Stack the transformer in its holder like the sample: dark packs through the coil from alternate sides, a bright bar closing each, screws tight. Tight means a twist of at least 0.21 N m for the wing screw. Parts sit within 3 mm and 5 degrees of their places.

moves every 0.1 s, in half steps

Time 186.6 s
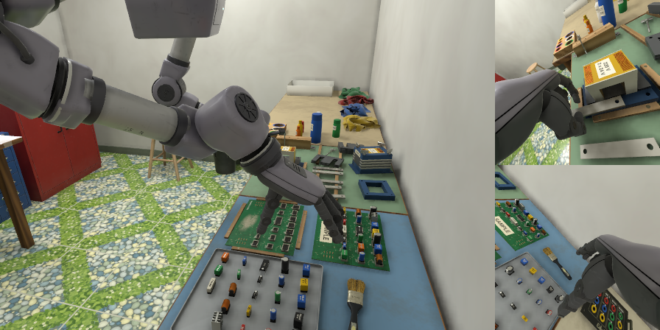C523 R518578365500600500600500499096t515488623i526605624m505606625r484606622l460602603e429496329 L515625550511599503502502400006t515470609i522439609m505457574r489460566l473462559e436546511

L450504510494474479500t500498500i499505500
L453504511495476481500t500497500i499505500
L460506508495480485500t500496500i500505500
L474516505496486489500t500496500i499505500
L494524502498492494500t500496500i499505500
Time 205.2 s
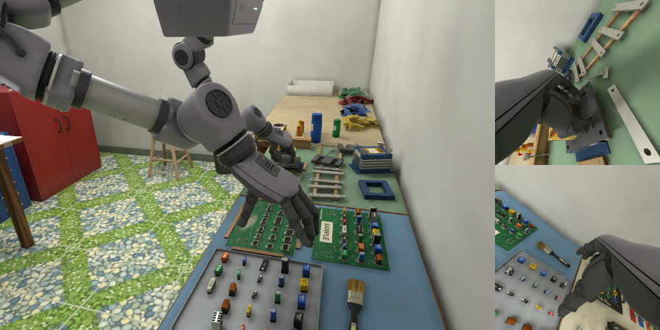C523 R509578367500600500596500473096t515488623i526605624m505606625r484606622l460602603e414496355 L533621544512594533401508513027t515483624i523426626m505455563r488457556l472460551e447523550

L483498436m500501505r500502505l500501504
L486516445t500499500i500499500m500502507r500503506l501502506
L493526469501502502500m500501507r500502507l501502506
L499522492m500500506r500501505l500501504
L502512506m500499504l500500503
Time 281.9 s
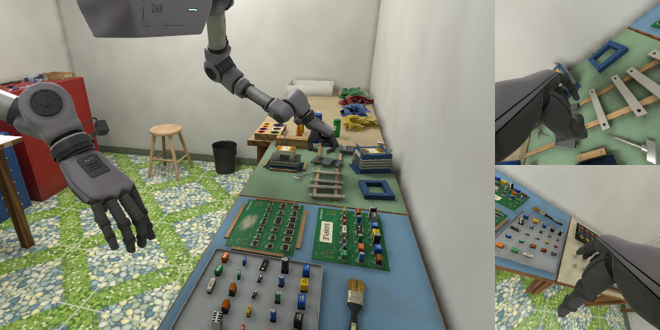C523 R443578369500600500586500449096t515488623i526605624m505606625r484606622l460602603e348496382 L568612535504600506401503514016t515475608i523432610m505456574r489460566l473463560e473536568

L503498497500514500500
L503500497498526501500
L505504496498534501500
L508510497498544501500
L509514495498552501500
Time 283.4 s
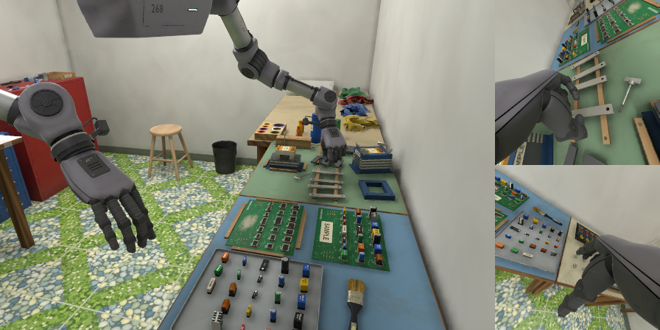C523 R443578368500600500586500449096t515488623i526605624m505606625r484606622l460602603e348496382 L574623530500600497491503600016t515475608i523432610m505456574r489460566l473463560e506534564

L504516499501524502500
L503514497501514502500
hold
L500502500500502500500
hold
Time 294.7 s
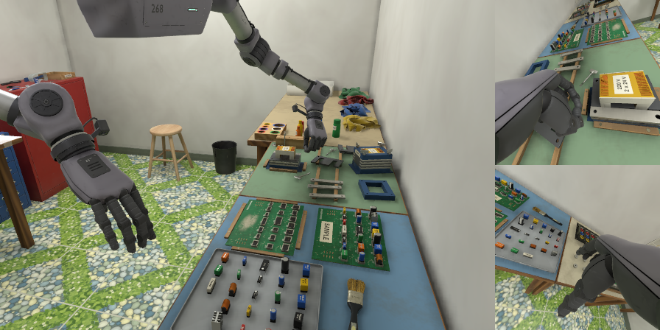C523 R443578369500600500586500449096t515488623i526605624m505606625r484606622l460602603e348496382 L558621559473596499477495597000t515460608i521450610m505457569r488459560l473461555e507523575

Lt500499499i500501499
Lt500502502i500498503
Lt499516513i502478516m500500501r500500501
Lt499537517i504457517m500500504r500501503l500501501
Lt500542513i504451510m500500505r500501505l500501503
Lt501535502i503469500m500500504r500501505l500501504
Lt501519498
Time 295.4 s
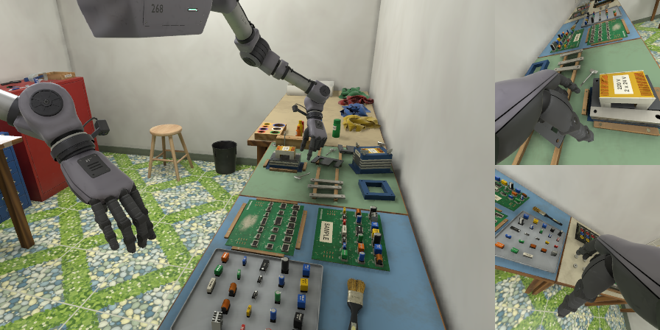C523 R443578369500600500586500449096t515488623i526605624m505606625r484606622l460602603e348496382 L558621559473596498477495597060t514504625i525400626m505457573r489460565l473462558e507523575

Lt501509498i501495499
hold
hold
hold
L506496500500494500500t500493501i500503501
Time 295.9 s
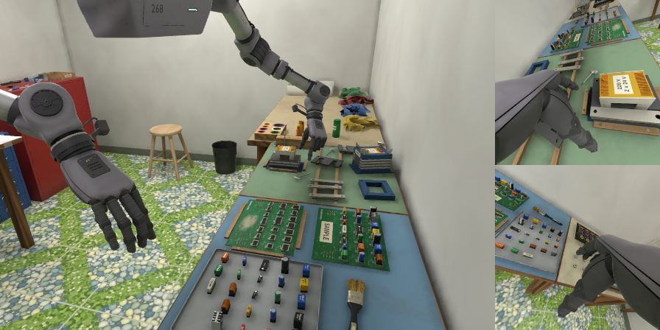C523 R443578369500600500586500449096t515488623i526605624m505606625r484606622l460602603e348496382 L558621559473596498477495597071t515512623i526395625m505457574r489460566l473462559e507523575

L513492502500486500500t500489501i500506501
L522492503500476500500t500487501i499509501
L526496501497470499500t500488500i499510500
L532498501497460499500t499489500i499510500
L537500503499450498500t499489500i499510500
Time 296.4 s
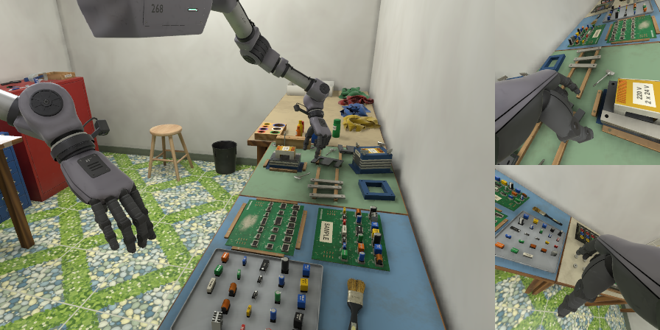C523 R443578369500600500586500449096t515488623i526605624m505606625r484606622l460602603e348496382 L564619559474596491453496588047t515495624i525408626m505457574r489460566l473462559e507521576

L541502502499446498500t500489500i499510500
L541506502497444499500t500494500i499511500
L540506500497444499500t500496500i499511500
L537508501499450498500t500498500i500504500
L530508502499460498500i500504500
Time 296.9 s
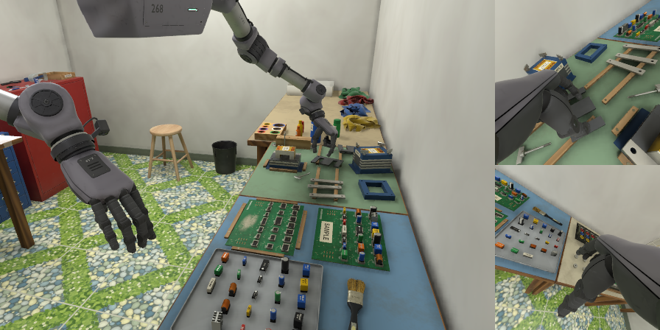C523 R443578369500600500586500449096t515488623i526605624m505606625r484606622l460602603e348496382 L575620559483596478416497555030t515485624i523423626m505457574r489460566l473462559e504521578

L525510499499468498500t500498500
L519510499501478497500t500497500i500503500
L513510500501488497500t500497500i499505499r500500499
L506508500500494500500t500500501i500501500r500499500
Lt500499500r500499500
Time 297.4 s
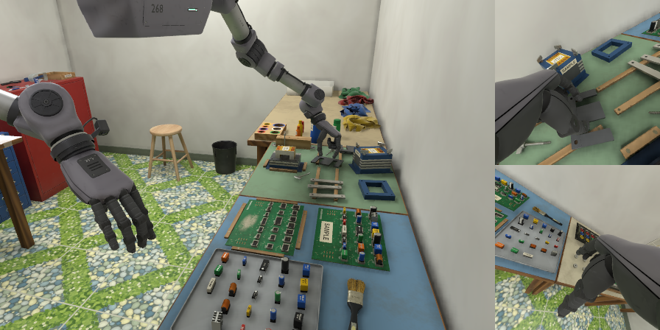C523 R443578369500600500586500449096t515488623i526605624m505606625r484606622l460602603e348496382 L580623558488596475408498538024t515482624i523428625m505457574r489460566l473462559e503524576

Lr500500501
hold
L498502501
L498514501502502499500
L500528500502504499500
L501530497
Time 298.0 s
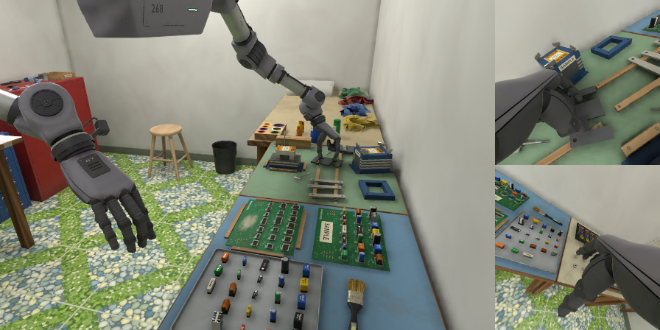C523 R443578369500600500586500449096t515488623i526605624m505606625r484606622l460602603e348496382 L580625559488596476408498539024t515481624i523426626m505457574r489460567l473462559e504526573

L502524499
L500514500
L498506501
hold
Lt499503501
Lt500500501i500503500
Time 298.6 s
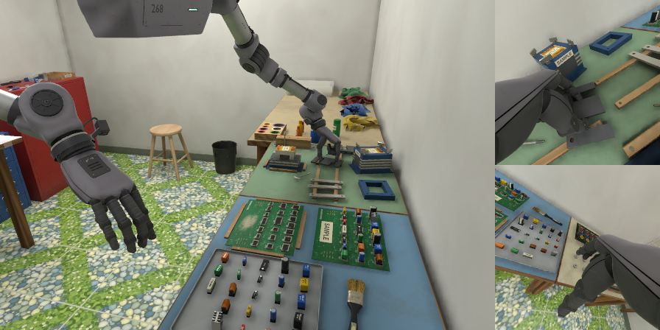C523 R443578369500600500586500449096t515488623i526605624m505606625r484606622l460602603e348496382 L580629559487596476408498540022t515479624i523426626m505457574r489460567l473462559e506529569

Lt499497501i499506500
Lt499495500
Lt500498499i500504499r500500499
Lt501494498i499508498m500500498r500500498l500500499
Lt501492498i499510497m500500497r500500497l500500497
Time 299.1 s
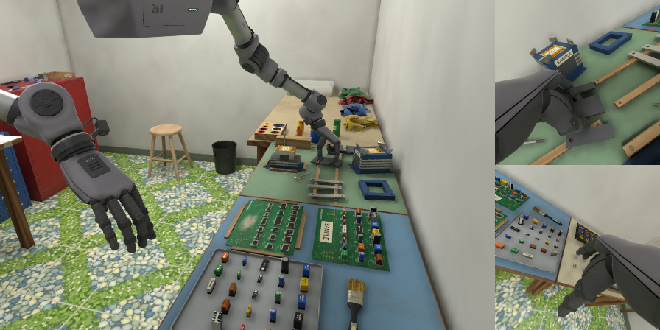C523 R443578369500600500586500449096t515488623i526605624m505606625r484606622l460602603e348496382 L580629559487596476408498540019t515477624i523429626m505457573r489460565l473462559e506529569

Lm500500497r500500497
Lt501491499m500500497r500500497
Lm500500497r500500497l500500498
L500496500m500500497r500500497l500500498
L500494500
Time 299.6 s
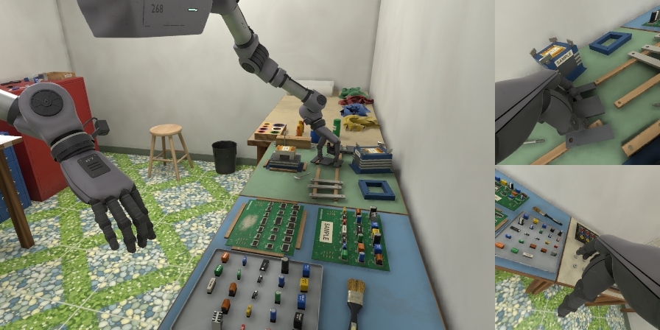C523 R443578369500600500586500449096t515488623i526605624m505606625r484606622l460602603e348496382 L580629558487596476408498540019t514477624i523429625m505457568r489460561l473462555e506529570

L500494500t502491498m500500497r500499497l500499498
hold
hold
Lm500499497r500499498l500499498
L503496501t503489498i499511498m500499498
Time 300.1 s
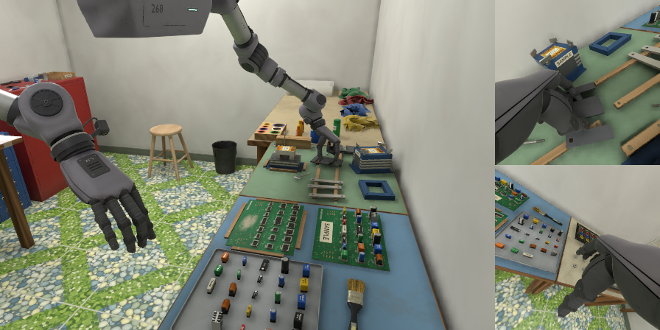C523 R443578369500600500586500449096t515488623i526605624m505606625r484606622l460602603e348496382 L580629558487596476408498540019t514477624i523429625m505456564r488458557l473461552e505528570

L503486501t503481495i498518495r500499499
L501474502t503477494i498522493l500499499
L499460503i498522493r500499499
L501448502t504476493i498523492m500499499
L503440501t505477493
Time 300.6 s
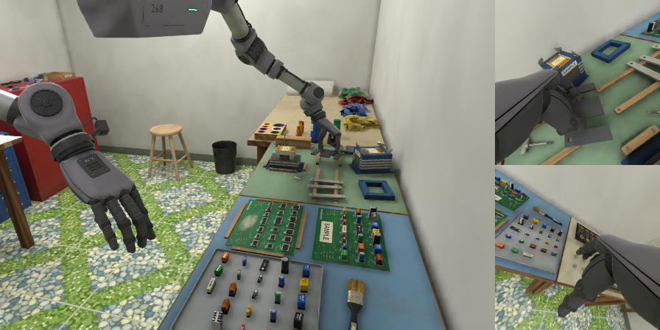C523 R443578369500600500586500449096t515488623i526605624m505606625r484606622l460602603e348496382 L580619559488596476408498540018t513476624i523430625m505455563r488457556l472460551e503522578

L502438499
L499454498
L499472498
L499486498
hold
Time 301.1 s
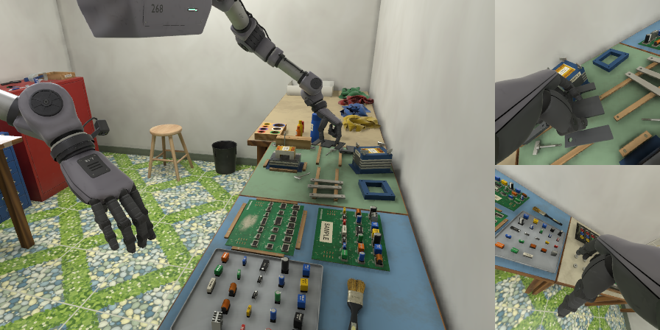C523 R443578369500600500586500449096t515488623i526605624m505606625r484606622l460602603e348496382 L580610558487596476408498540018t514476624i523430625m505455563r488457556l472460551e503511585

hold
B499499501
Lt506477493 B497495510
B493486527
B489477544
B486471557
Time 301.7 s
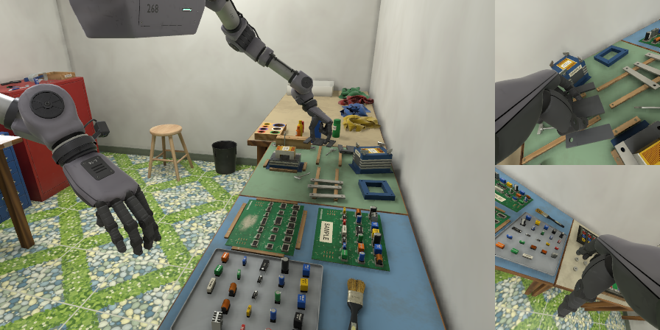C523 R446578366500600500589500455096t515488623i526605624m505606625r484606622l460602603e349496372 L568610565489596475406498533019t515476624i523430625m505455563r488457556l472460551e489511586

B485469560
B486472555
B489478544
B493486529
hold
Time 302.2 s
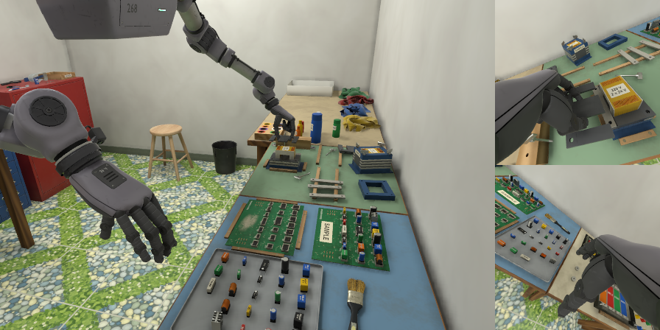C523 R452578359500600500596500472096t515488623i526605624m505606625r484606622l460602603e357496348 L536610578494596474401498515019t515476624i523430625m505455563r488457556l472460551e455511585

hold
hold
hold
hold
hold
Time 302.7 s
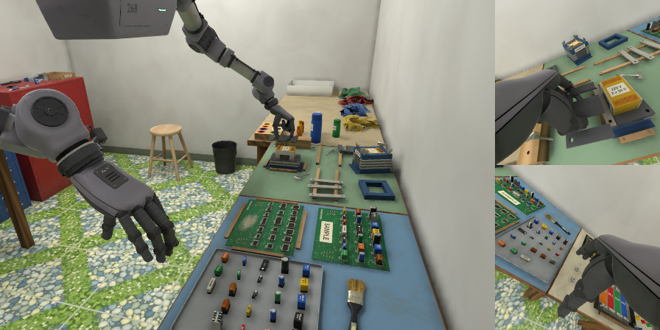C523 R453578360500600500596500472096t515488623i526605624m505606625r484606622l460602603e357496348 L537610578494596474401498515019t515476624i523430625m505455563r488457556l472460551e455511585

L511502496500496500500
L520512491501494502500
L523528487499492503500
L521540488
L512536487500496500500
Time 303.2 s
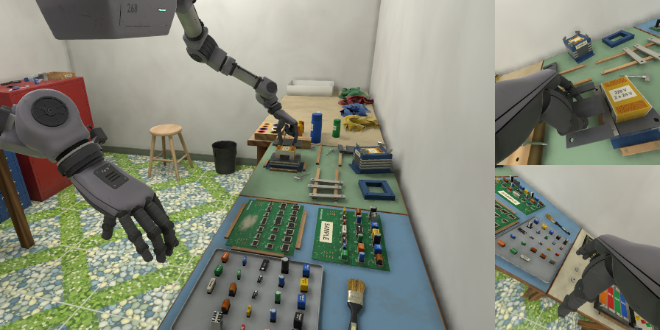C523 R453578360500600500596500472096t515488623i526605624m505606625r484606622l460602603e357496348 L541616576494596473401497511019t515476624i523430625m505455563r488457556l472460551e456521578

L503524486
L497510492
hold
hold
hold
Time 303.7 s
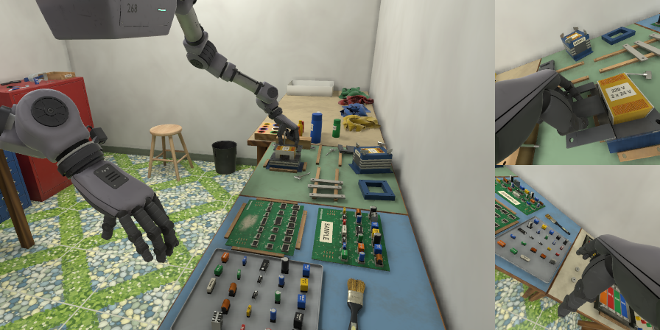C523 R453578360500600500596500472096t515488623i526605624m505606625r484606622l460602603e357496348 L541619574494596473401497509019t515476624i523430625m505455563r488457556l472460551e456524575

hold
hold
L503498501
L503498503
hold
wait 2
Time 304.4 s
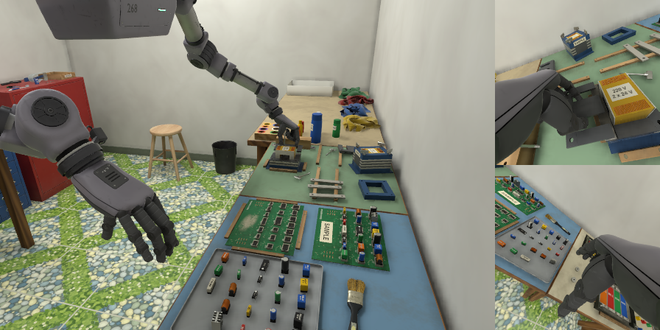C523 R453578360500600500596500472096t515488623i526605624m505606625r484606622l460602603e357496348 L542619574494596473401497509019t515476624i523430625m505455563r488457556l472460551e457524575

L497498491500502500500
L494500479499504498500
L492500471
L492498467
L493498469
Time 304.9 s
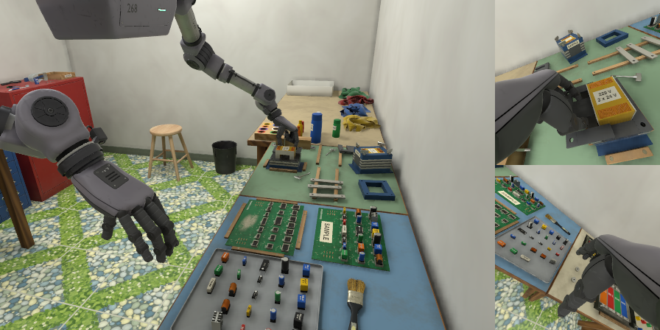C523 R453578360500600500596500472096t515488623i526605624m505606625r484606622l460602603e357496348 L540619568494596473401497511019t515476624i523430625m505455563r488457556l472460551e453525575

L495498474
L496500484
L499500496
hold
hold
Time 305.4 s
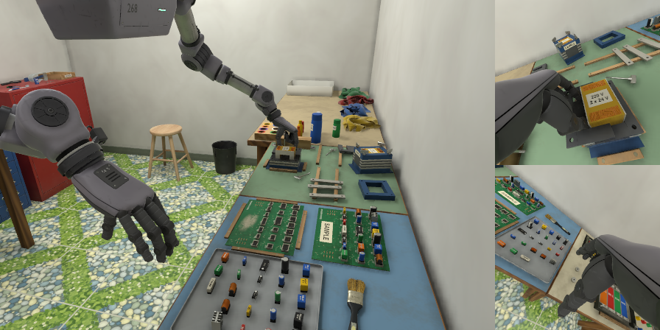C523 R453578360500600500596500472096t515488623i526605624m505606625r484606622l460602603e357496348 L539619565494596473401497511019t515476624i523430625m505455563r488457556l472460551e451526574

L500502500t503482496i498518495
Lt501494499i499506499
Lt499500500i500499500
Lt500501500
Li500499500
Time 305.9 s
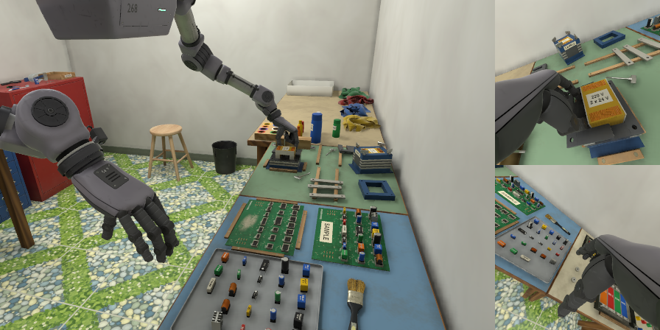C523 R453578360500600500596500472096t515488623i526605624m505606625r484606622l460602603e357496348 L539619565494596473401497511021t515478624i523428626m505455563r488457556l472460551e451526574

Lt500501500
Lt500503500i500498500
Lt500505500i500497500
Lt500505500
Lt500505500i500498500
L498500501
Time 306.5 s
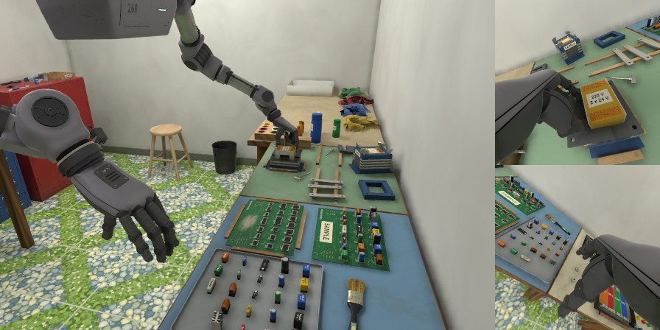C523 R453578360500600500596500472096t515488623i526605624m505606625r484606622l460602603e357496348 L539619565494596473401497511026t516482624i523425626m505455563r488457556l472460551e451526574

L499490504504500499500
L504482511508500499500i500499500
L508486527518502496500t499500500i500501500m500501504r500501503l500501503
L511494541527502492500t500499500i500501500m500501506r500502506l500501504
L511498543529502492500m500500506r500503507l500501504
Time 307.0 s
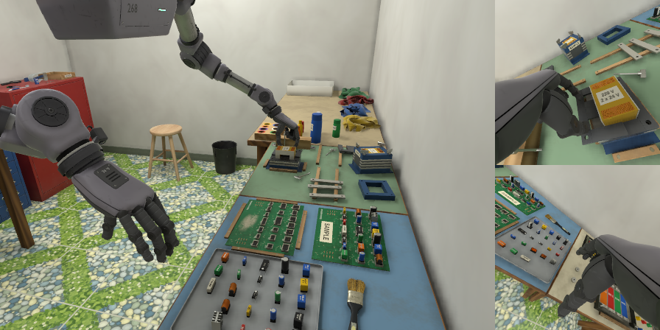C523 R453578360500600500596500472096t515488623i526605624m505606625r484606622l460602603e357496348 L541617571498599485401499512028t515483624i523425626m505456566r488458559l472461554e450525575

L513504540527502492500t500499500m500500506r500502506l500501504
L508518527519502495500m500501505r500501504l500501504
L504528511m500501504r500500503
L499522498l500501502
L499508492m500500501
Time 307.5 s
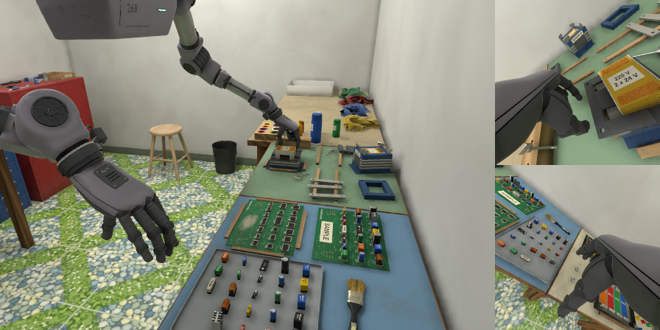C523 R453578360500600500596500472096t515488623i526605624m505606625r484606622l460602603e357496348 L543621577501600499401501513027t515483624i523425626m505457573r489460566l473462559e450529571

L495502485m500500501
L493500475
L491500469
L492500467502502499500
L492500473
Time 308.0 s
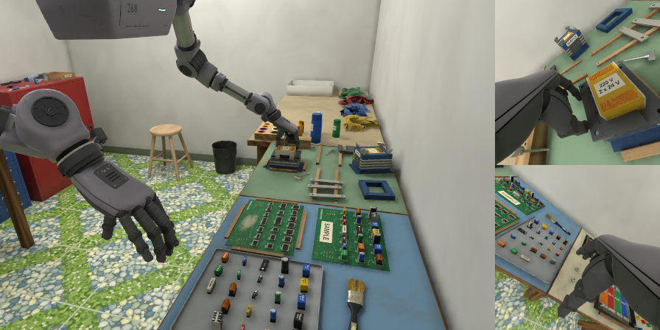C523 R453578360500600500596500472096t515488623i526605624m505606625r484606622l460602603e357496348 L541621571501600500401501514026t515483624i523425626m505457574r489460566l473463559e447531569

L496500482
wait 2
L499500498
Li500499500
L500498500
L503490508t501499501
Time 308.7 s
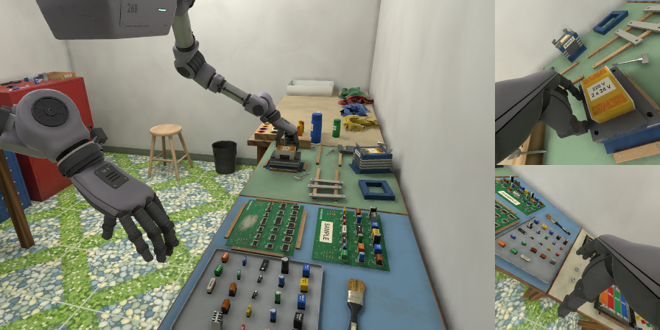C523 R453578360500600500596500472096t515488623i526605624m505606625r484606622l460602603e357496348 L540621569501600500401501514027t515483624i523425626m505457574r489460566l473463559e445532568

L504480518
L504474518
L503476509
L501488502
Lt500501499
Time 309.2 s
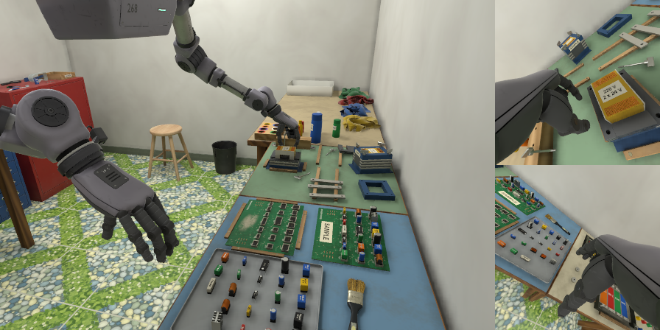C523 R453578360500600500596500472096t515488623i526605624m505606625r484606622l460602603e357496348 L541616571501600500401501514026t516482625i523425626m505457574r489460566l473463559e446527573

hold
L500498500
hold
L500500500
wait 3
L499502498
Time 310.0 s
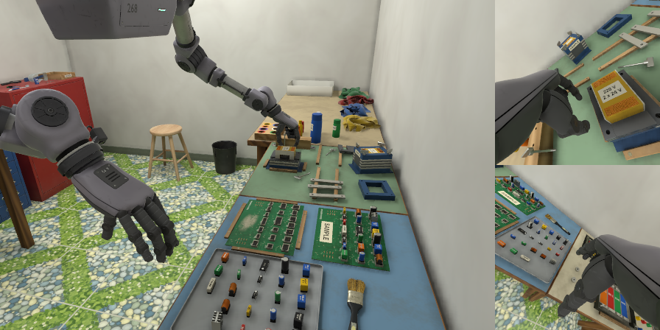C523 R453578360500600500596500472096t515488623i526605624m505606625r484606622l460602603e357496348 L541615571501600500401501514027t515483624i523425626m505457574r489460566l473463559e446527573

hold
hold
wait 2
Lt499503501i500496501
Lt499512502i501486502
Lt500521501i502477500
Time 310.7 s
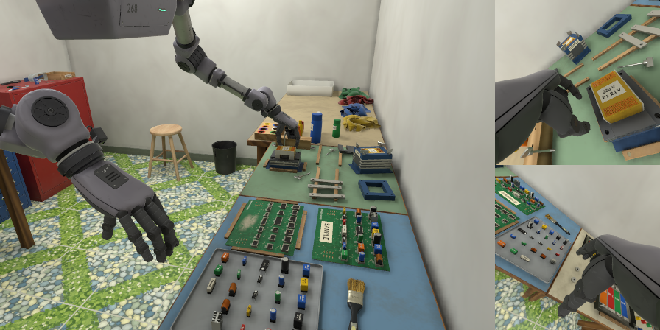C523 R453578360500600500596500472096t515488623i526605624m505606625r484606622l460602603e357496348 L541616571501600500401501514030t515484625i523422626m505457574r489460566l473463559e446527573

Lt500523499i502477498
Lt501518497i502484497
hold
hold
hold
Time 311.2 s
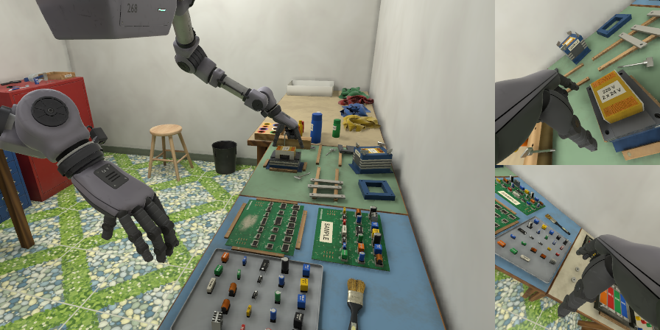C523 R453578360500600500596500472096t515488623i526605624m505606625r484606622l460602603e357496348 L541616571501600500401501514070t515511623i526395625m505457574r489460566l473463559e446527573

L502480495500498500500t500494501i500502500
L505462490498492501500t500490501i500505501
L507460478500480500500t499488501i499508501
L512468462500468500500t499489499i499509501
L514480446500454500500t500489493i499510500
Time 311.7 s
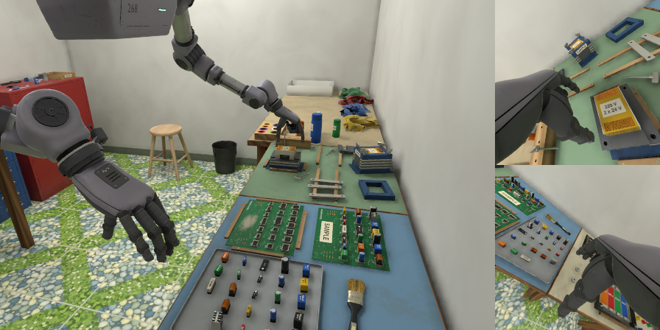C523 R453578360500600500596500472096t515488623i526605624m505606625r484606622l460602603e357496348 L542608566501600500400501500054t515499624i525403626m505457574r489460566l473463559e443526573

L519488442499444498500t500489489i499510496
L523498440499440498500t500490486i499511491
L522506439499438498500t500490490i499510487
L523512436502436499500t500490495i499510488
L521514435502436499500t500491498i499509492
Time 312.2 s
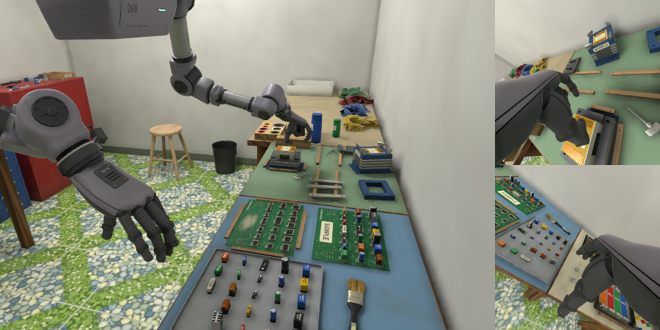C523 R453578360500600500596500472096t515488623i526605624m505606625r484606622l460602603e357496348 L547607552502600500413502451030t515483610i524420615m505457574r489460566l473463559e445546546

L520518439500442500500i499510497
L518520444500446500500i500501499
L518522451502454499500t501493498i500503498m500500498r500500498l500500498
L515522458503464501500t500501500i500502500m500500501r500500501l500500501
L509522473501476502500t500503500i500503500m500500501r500500501l500500501
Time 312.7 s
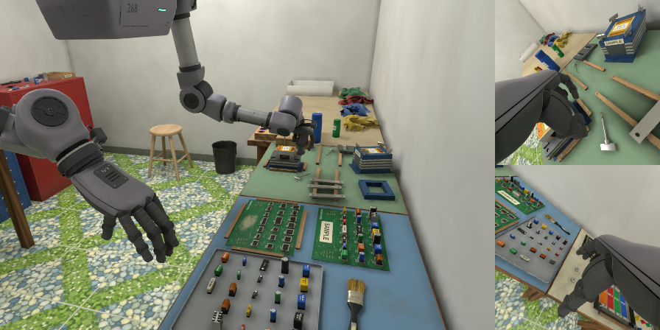C523 R453578360500600500596500472096t515488623i526605624m505606625r484606622l460602603e357496348 L552613535502600502450503414015t516473608i523430609m505457573r489460565l473463558e458554520

L506520483500486500500t500499499i499507498m500500498r500500499l500500499
L501512491500494500500t500500501i500501500m500499500r500499500l500499500
L499504498t501496499i500503499m500500499r500500499l500500499
Lt500501501i500497502m500500501r500500501l500500501
Lm500500501
